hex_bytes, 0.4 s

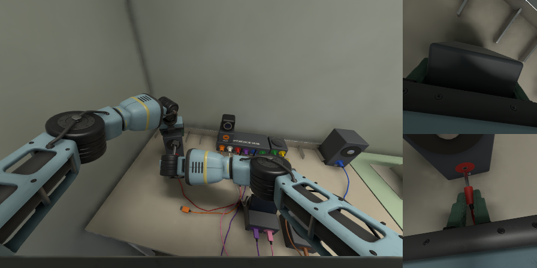R -130 546 421, -10 77 63, 99 0 17, 13. L -152 476 558, -5 96 27, 99 0 17, 90. Base. Head 0 40. Camera 590, 0 64 76, 100 0 0

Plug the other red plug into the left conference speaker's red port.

849803837800800800FF9800800800800800800462800800800800800
